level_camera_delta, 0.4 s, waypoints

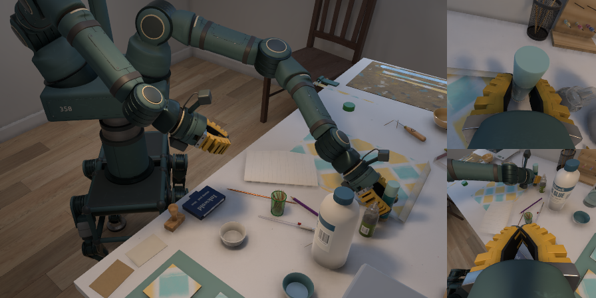R -6 499 688, 80 58 14, 18 0 -98, 0. L 401 675 663, 65 53 -54, -64 0 -77, 25. Camera 731, 0 60 80, 100 1 0

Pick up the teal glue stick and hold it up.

R499499501500500500542 L453436538500518500481
